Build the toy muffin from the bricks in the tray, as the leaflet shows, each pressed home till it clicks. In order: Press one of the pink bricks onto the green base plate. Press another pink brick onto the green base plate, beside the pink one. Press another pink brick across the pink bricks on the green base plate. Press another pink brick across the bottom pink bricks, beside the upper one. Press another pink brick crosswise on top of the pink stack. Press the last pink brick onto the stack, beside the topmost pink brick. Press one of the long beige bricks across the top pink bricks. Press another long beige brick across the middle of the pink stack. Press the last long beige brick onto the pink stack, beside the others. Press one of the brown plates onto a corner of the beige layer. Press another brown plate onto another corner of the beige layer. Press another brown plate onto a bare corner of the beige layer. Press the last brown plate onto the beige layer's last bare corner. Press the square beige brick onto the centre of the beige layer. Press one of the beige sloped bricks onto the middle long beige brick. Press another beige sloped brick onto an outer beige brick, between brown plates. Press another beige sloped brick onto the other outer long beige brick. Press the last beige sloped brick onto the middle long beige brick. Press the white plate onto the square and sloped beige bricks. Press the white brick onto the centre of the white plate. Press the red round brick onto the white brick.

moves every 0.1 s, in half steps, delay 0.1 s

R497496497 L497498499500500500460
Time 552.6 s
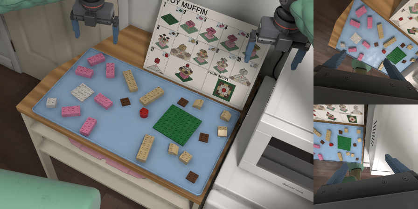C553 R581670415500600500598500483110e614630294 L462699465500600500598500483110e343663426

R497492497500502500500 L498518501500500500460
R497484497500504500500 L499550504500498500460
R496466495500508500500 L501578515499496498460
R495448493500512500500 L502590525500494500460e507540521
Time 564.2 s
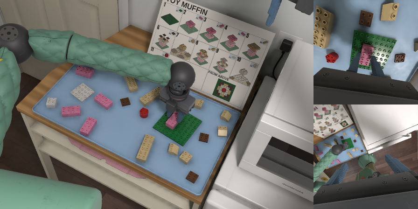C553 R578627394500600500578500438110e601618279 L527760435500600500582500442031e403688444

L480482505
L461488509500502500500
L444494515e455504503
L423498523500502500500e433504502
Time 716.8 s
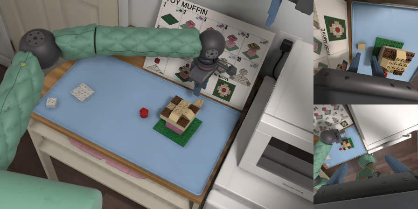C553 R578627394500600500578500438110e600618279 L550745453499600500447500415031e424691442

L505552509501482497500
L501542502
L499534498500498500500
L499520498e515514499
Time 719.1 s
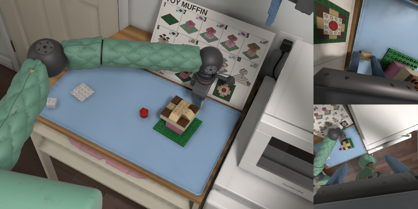C553 R578627394500600500578500438110e601618279 L551763455500600500458500409024e425700443

hold
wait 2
L497486499
L497472499
L497448497
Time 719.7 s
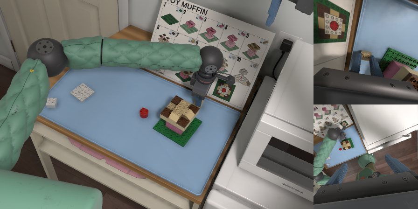C553 R578627394500600500578500438110e601618279 L551762455500600500458500409024e425700443

L492428494e502468493
L481406488500504500500e491454493
L469398477500506500500e481454494
L452408466500508500500e466464499
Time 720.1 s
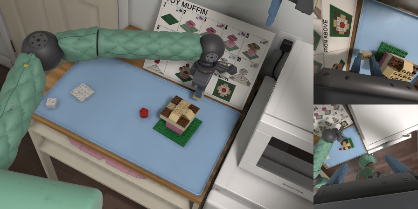C553 R578627394500600500578500438110e600618279 L549746453500600500456500410024e423692442

L439432458500512500500e450472503
L428454451500514500500e441482506
L422476447498514501500e435494508
L430494451498512501500
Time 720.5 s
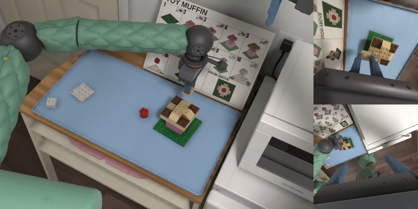C553 R577627394500600500578500438110e600618279 L536733444501600501449501414024e411683442

L441502459498510501500
L463506473499508503500
L477508483
L488506491500502500500
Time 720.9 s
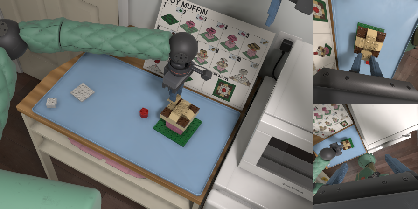C553 R578627394500600500578500438110e601618279 L526734437500600500443500418024e400683443

hold
hold
hold
hold
hold
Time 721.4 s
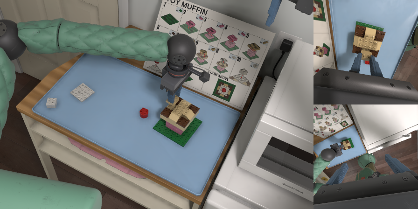C553 R578627394500600500578500438110e601618279 L525734436500600500443500418024e399684444

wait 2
L499504498
L502512499
L500518500
L499518498
L499516496
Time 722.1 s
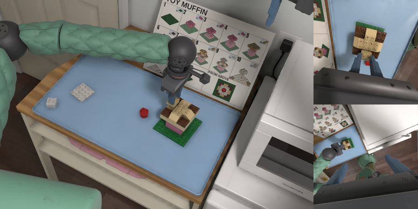C553 R578627394500600500578500438110e601618279 L525737436500600500442500418024e399686444

L499512496
L499508498e509506501
L499506498
L499502496
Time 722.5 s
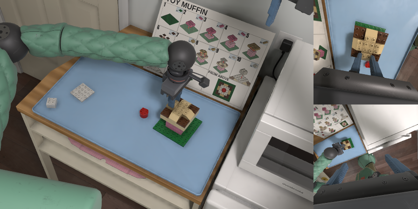C553 R578627394500600500578500438110e601618279 L525741436500600500443500418024e399687444

L498502494
L496502495
L496502495
L497504497
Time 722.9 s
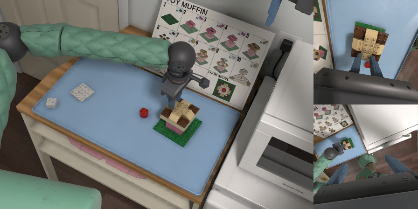C553 R578627394500600500578500438110e601618279 L525741436500600501443501418024e399687444

L497502499
L497504499
L498510501
L498516501
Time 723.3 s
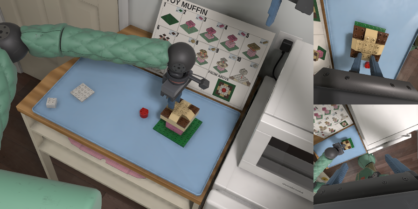C553 R578627394500600500578500438110e601618279 L525742435500600500442500418024e399687444

L498520501
L498518501
hold
L498508501
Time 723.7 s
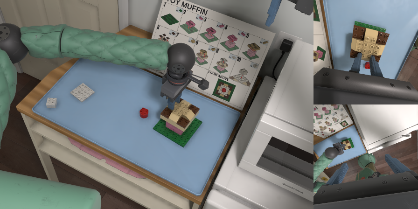C553 R577627394500600500578500438110e601618279 L525742436500600500442500418024e399688445

L498500501
L498498501
hold
hold
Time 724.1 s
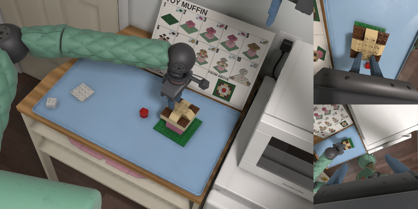C553 R578627395500600500578500438110e601618279 L526742436500600500442500418024e399688445

hold
L497498497500500500510
L497498499500500500507
L497498499
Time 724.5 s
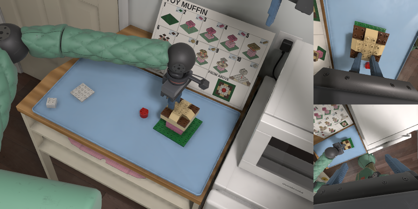C553 R578627394500600500578500438110e601618279 L525742436500600500443500418032e399688445

hold
hold
hold
L499486498
L497478499500500500532
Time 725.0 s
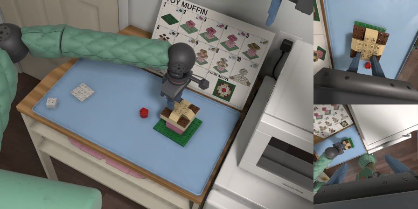C553 R578627394500600500578500438110e601618279 L525742436500600500443500418031e399688445

L490476501
L479482505e487494498
L460488512500502500500e468498501
L442494521e450508503
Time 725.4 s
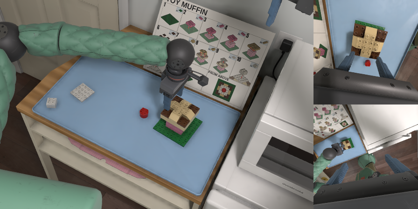C553 R578627394500600500578500438110e601618279 L523739437500600500442500418063e395686444

L417498529500502500500e427514502
L400500535500504500500e411516500
L383504541500504500500e392520495
L374512544500504500500e384526490
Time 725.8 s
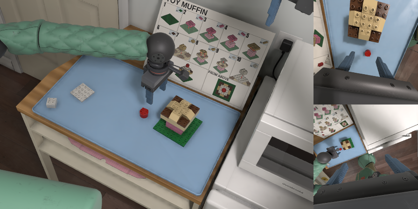C553 R577627394500600500578500438110e601618279 L504739444500600500440500420063e375688443

L366524547500506500500e380536485
L364532548500506500500e380538479
L364546548501504502500e383542473
L368554546501504502500e389546469
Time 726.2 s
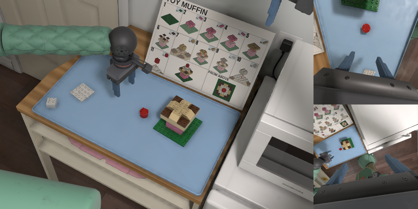C553 R577627394500600500578500438110e601618279 L476745454501600500437501422063e347695438

L379556542500504500500e401546467
L395552539500504500500e417540468
L413546531e438534473
L433534521501502502500e452526479
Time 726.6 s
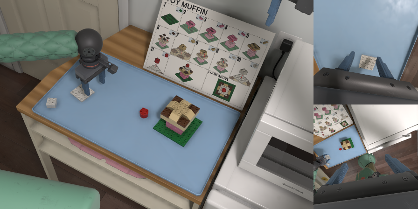C553 R577627394500600500578500438110e601618279 L454756462501600500435500424063e331702432

L454522514e475520488
L474512509500502500500e487512494
L487504505
L494498500
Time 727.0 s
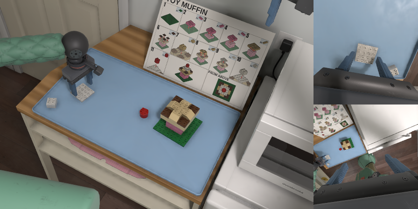C553 R578627394500600500578500438110e601619279 L443762466500600500434500425063e323705428

hold
hold
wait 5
L500498500
hold
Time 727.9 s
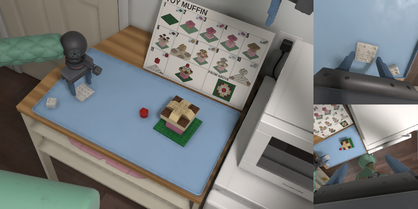C553 R578627394500600500578500438110e601618279 L443762466500600500434500425063e322705428

hold
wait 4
L499506496
L500512494
L501514496
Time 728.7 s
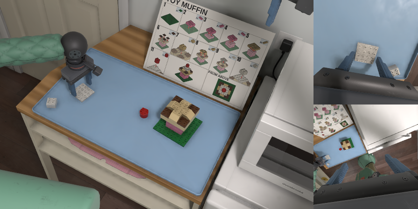C553 R578627394500600500578500438110e601618279 L443763466500600500434500425063e323705428

L499512498
L497510499
L497506499
hold
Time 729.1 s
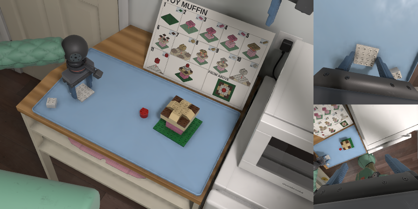C553 R578627394500600500578500438110e601618279 L443766466500600500434500425063e323707428

hold
L499498498500500500481
hold
hold
hold
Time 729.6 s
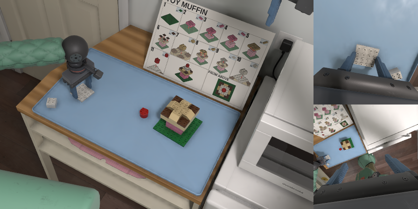C553 R578627394500600500578500438110e601618279 L443766466500600500434500425056e323707428

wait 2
L497486499
L499474498
L507450495
L516430490e522466507
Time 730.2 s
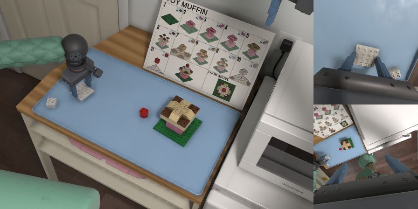C553 R578627394500600500578500438110e601618279 L443764466500600500434500425056e323706428

L533408484500498500500
L550400478
L570410471500498500500
L587434463500496500500e583458532
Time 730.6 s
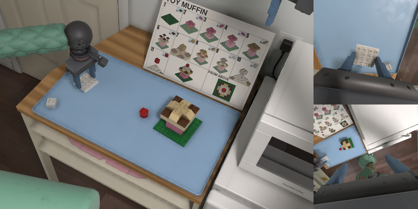C553 R578627394500600500578500438110e601619279 L452744462500600500435500424056e332696432

L604460457500496500500e595468536
L613478454500496500500e609478538
L616492451500496500500e610488536
L618496450499496498500e615490532
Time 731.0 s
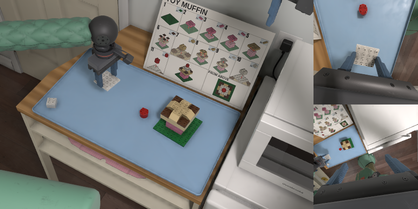C553 R578627394500600500578500438110e601618279 L472737455499600500437500422056e347690437

L614498451499496498500e613492526
L620498449500496500500e622492523
L617498453502496499500e622494516
L616498451501496497500e622494510
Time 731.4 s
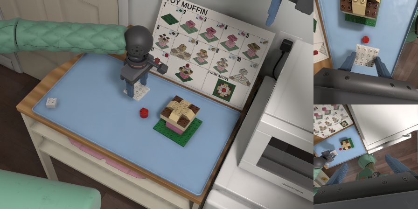C553 R578627394500600500578500438110e601618279 L497737445499600500439499420056e372686443

L606496457499496498500e612498505
L594496461499496498500e604502501
L575498467e584502498
L557498474502498499500
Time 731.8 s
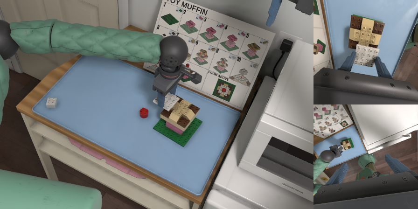C553 R578627394500600500578500438110e601618279 L521737436499600499442499419056e396684444

L536500483
L522502490
L509502495
hold
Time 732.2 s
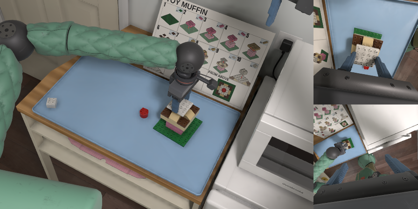C553 R578627394500600500578500438110e600618279 L531738432499600500443500418056e406684443

hold
hold
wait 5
L496496499
hold
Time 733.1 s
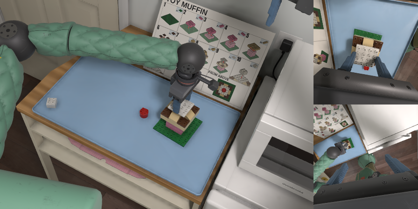C553 R578627394500600500578500438110e601618279 L531738432499600500443500418056e406684443

hold
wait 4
L499500498499498498500
L501504497
L499506498
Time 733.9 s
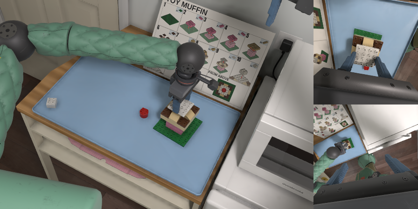C553 R578627394500600500578500438110e601618279 L531738432500600500443500418056e405684443

L497506499
L497514499
L497522499
L497532499
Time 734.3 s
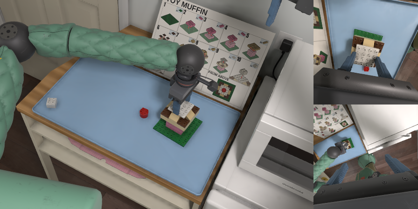C553 R578627394500600500578500438110e601618279 L531740432500600500443500418056e405686443

L497542499
L497540499
L497538499
hold
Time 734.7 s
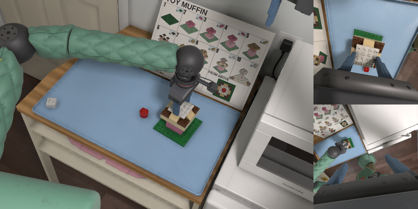C553 R577627394500600500578500438110e601618279 L531741432501600500443500418056e406687444

L497534499
L497518499e504506501
L497500499
L497496499
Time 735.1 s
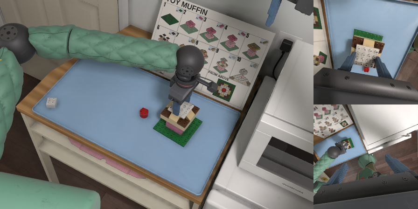C553 R578627394500600500578500438110e601618279 L531741432500600500443500418056e406686443

hold
hold
hold
hold
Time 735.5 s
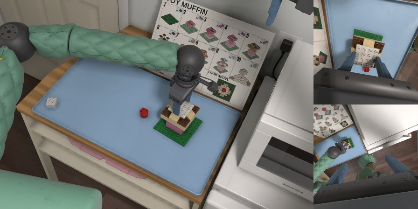C553 R578627394500600500578500438110e600618279 L531741432500600500443500418056e405686443

hold
hold
L497496499500500500510
L497496497500500500507
hold
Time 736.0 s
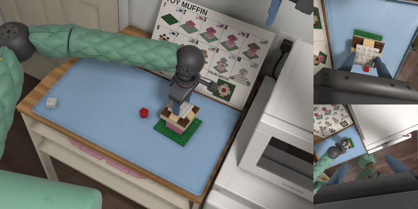C553 R578627394500600500578500438110e600618279 L531741432500600500443500418063e405686443

hold
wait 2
L497488499
L497476497500500500478
L489476500500502500500
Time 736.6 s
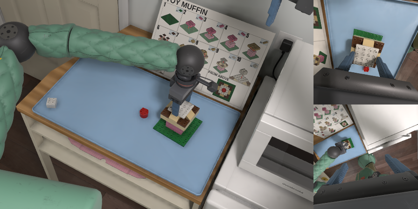C553 R578627394500600500578500438110e601618279 L531740432500600500443500418063e405685443

L477482502500504500500
L460488506499510498500
L441494508499514498500e449508505
L418498514500520500500e425508505
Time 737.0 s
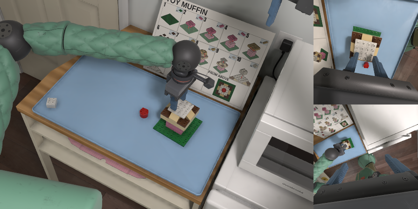C553 R578627394500600500578500438110e600618279 L527736432500600500440500420041e401685444

L400496516502524499500
L381496518500528500500
L369498520500532500500e379526494
L362498523501534502500e372524486
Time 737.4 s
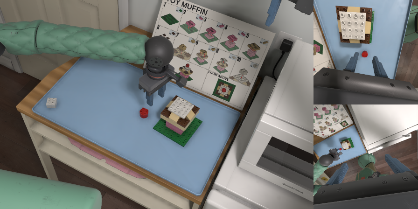C553 R577627394500600500578500438110e601618279 L506736436501600500427501431041e380687444

L362498523501534502500e374524479
L362502523499534503500e372530473
L364508522498534501500e378534467
L362520523500534500500e373540458
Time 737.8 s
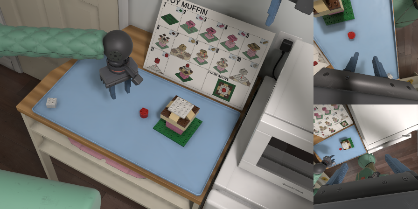C553 R577627394500600500578500438110e601618279 L477737441501600500412501452041e351691439

L360532524500534500500e375546451
L360542524501534502500e379552445
L366550524501532502500e390550441
L376556522501530502500e400548440
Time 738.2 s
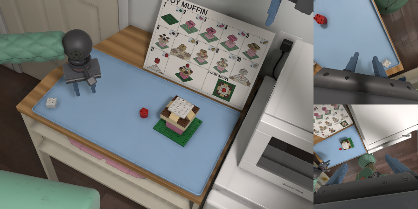C553 R577627394500600500578500438110e601618279 L448743446501600500403501476041e323700428

L391552517500528500500e416544443
L412544514498522501500e434532451
L428536513500516500500
L453524506501510502500
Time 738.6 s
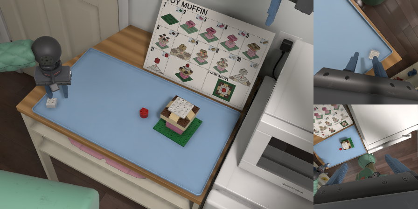C553 R577627394500600500578500438110e601618279 L424755451501600499400501496041e304709414

L473512503501508502500
L490504501
L497498499
hold
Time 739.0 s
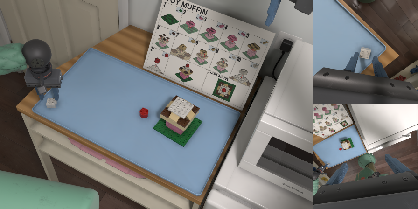C553 R577627394500600500578500438110e601618279 L417759452500600500400500502041e299711410

hold
L499498498
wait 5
L502498499
hold
L501498497
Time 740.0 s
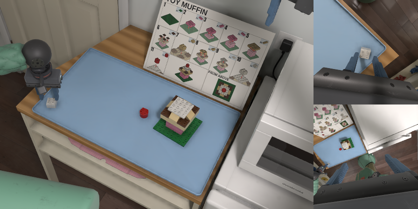C553 R577627394500600500578500438110e601618279 L417759452500600500400500502041e299711410

hold
hold
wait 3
L501504497
L501512497
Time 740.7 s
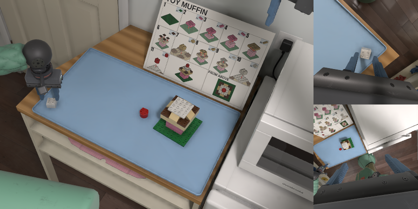C553 R577627394500600500578500438110e601618279 L417759452500600500400500502041e299711410

L501522497
L499524498
L499520498
L499514498
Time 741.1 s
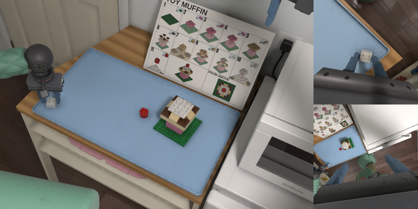C553 R577627394500600500578500438110e601618279 L418764452500600499400500502041e299713410

L499508498
hold
hold
L499496498502500499477
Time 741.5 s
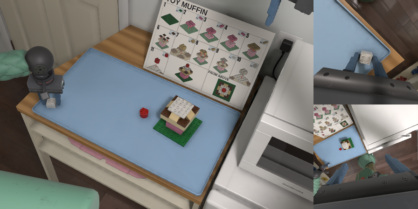C553 R577627394500600500578500438110e601618279 L418766452500600500400500502041e299714410

hold
hold
hold
hold
hold
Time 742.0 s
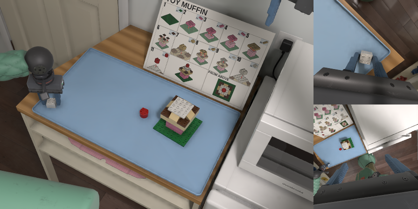C553 R577627394500600500578500438110e601618279 L418766452500600500400500502041e299714410

hold
hold
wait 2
L501486497
L506472498500498500500
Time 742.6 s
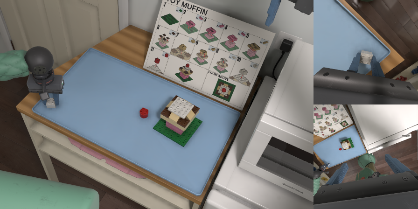C553 R577627394500600500578500438110e601618279 L418766452500600500400500502030e299714410

L520450495500494500500e519478517
L535428492500490500500e533464527
L555406489500486500500e547458538
L573398485500482500500e566452549
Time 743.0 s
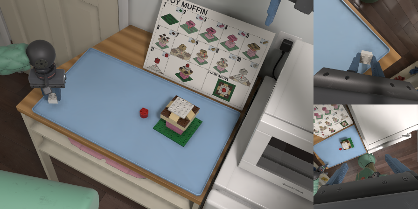C553 R577627394500600500578500438110e601618279 L422756451500600500400500498030e302709413

L595408481500478500500e586446559
L611428478500474500500e598452563
L623452476500470500500e610462565
L623474476500468500500e614468560
